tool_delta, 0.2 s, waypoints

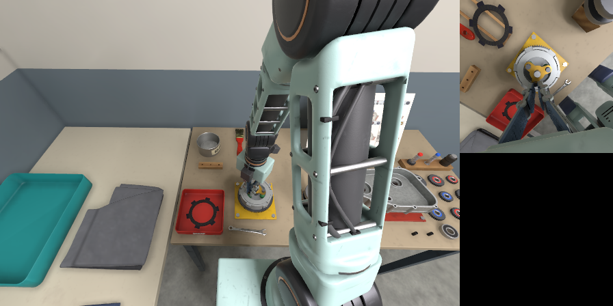R 73 630 349, -1 100 0, 80 0 -60, 9. Base. Camera 752, 0 77 63, 100 0 0

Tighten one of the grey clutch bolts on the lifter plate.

R502494500500501604498 B500499500
